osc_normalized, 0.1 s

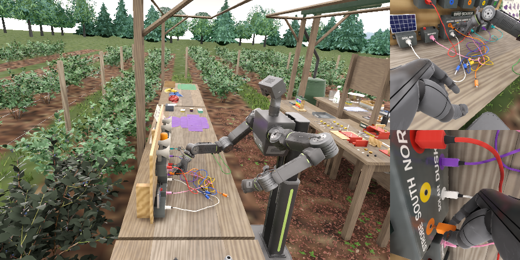R 665 56 907, 67 72 -17, -6 -18 -98, 3, tips 12 27 105, 13 48 106, 5 38 53, -9 36 47, -18 35 43. L 272 373 1021, -36 -66 -66, -93 34 18, 11, tips 12 -23 105, 13 -56 105, 5 -37 62, -8 -34 56, -18 -33 50. Base. Camera 668 1474 1739, -8 -93 -35, -100 7 5

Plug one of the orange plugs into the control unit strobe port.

[0.009, 0.005, -0.003, 0.000, 0.000, 0.000, 1.00, 0.000, 0.000, 0.000, 0.000, 0.000, 0.000, 0.000, 0.000, 0.000, 0.000, 0.000, 0.000, 0.000, 0.000, 0.000, 0.000, 0.000, 0.000, 0.000, 0.000, 0.000, 0.74, 0.000, 0.000, 0.000, 0.000, 0.000, 0.000, 0.000, 0.000, 0.000, 0.000, 0.000, 0.000, 0.000, 0.000, 0.000, 0.000, 0.000, 0.000]
